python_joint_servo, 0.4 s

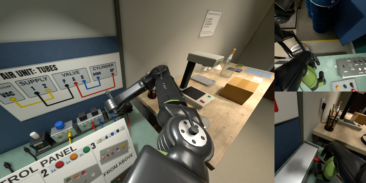R joints 99 62 -124 118 -125 100 -1, 410 -411 60, 35 -14 -92, -36 -93 0, 14, tips 17 27 106, 17 67 108, 7 43 74, -10 41 63, -21 39 58. L joints 149 41 -128 109 119 -105 -123, 399 299 352, 56 39 -73, 82 -14 56, 12, tips 18 -28 106, 17 -66 108, 7 -44 74, -10 -40 66, -21 -39 60. Torso joints 441. Base. Head -56 36. Camera 71 -74 575, 45 -67 -59, -83 -56 0
right.servo_j([1.725, 1.081, -2.169, 2.064, -2.178, 1.738, -0.010])
right.gripper.move(0.014)
right.move_thumb(0.017, 0.027, 0.106)
right.move_index(0.017, 0.067, 0.108)
right.move_middle(0.007, 0.043, 0.074)
right.move_ring(-0.010, 0.041, 0.063)
right.move_little(-0.021, 0.039, 0.058)
left.servo_j([2.606, 0.712, -2.228, 1.894, 2.069, -1.829, -2.141])
left.gripper.move(0.012)
left.move_thumb(0.018, -0.028, 0.106)
left.move_index(0.017, -0.066, 0.108)
left.move_middle(0.007, -0.044, 0.074)
left.move_ring(-0.010, -0.040, 0.066)
left.move_little(-0.021, -0.039, 0.060)
torso.move(0.441)
base.move(0.000, 0.000, 0.000)
head.move(-0.982, 0.634)

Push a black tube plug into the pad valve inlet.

right.servo_j([1.826, 0.973, -2.076, 2.185, -2.010, 1.897, 0.081])
right.move_thumb(0.017, 0.026, 0.106)
right.move_index(0.017, 0.067, 0.107)
right.move_middle(0.007, 0.044, 0.074)
right.move_ring(-0.010, 0.041, 0.066)
right.move_little(-0.021, 0.039, 0.059)
left.servo_j([2.604, 0.712, -2.229, 1.895, 2.067, -1.827, -2.140])
left.move_index(0.017, -0.067, 0.107)
left.move_middle(0.007, -0.044, 0.073)
left.move_ring(-0.010, -0.041, 0.065)
torso.move(0.442)
head.move(-0.980, 0.634)
